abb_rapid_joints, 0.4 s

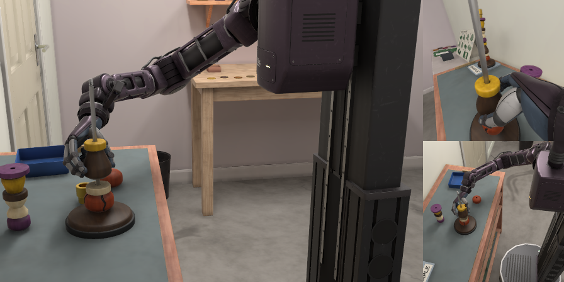R joints 46 36 -60 99 -100 44 -151, 473 28 996, -34 62 -71, 88 48 0, 50, tips 12 7 105, 20 69 105, 5 70 105, -8 34 50, -18 33 45. Torso joints 770. Base. Camera 477 1033 1359, -22 -93 -30, -97 23 0
MoveAbsJ [45.7,36.1,-59.8,98.6,-99.8,43.8,-150.8], vmax, fine, tool0;
g_MoveTo 50.2;
Set_thumb [12.4,6.6,104.5];
Set_index [19.7,69.0,105.2];
Set_middle [4.7,69.8,105.2];
Set_ring [-8.2,33.7,49.6];
Set_little [-17.6,32.8,44.9];
Set_torso [770.3];
Set_base [0.0,0.0,0.0];

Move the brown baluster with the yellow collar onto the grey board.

MoveAbsJ [52.9,37.9,-57.4,105.4,-99.3,50.5,-141.1], vmax, fine, tool0;
g_MoveTo 35.5;
Set_thumb [13.7,25.3,102.5];
Set_index [18.9,58.6,104.3];
Set_middle [4.6,60.4,103.1];
Set_ring [-8.2,34.7,47.6];
Set_little [-17.6,33.8,43.9];
Set_base [-0.1,0.0,0.0];
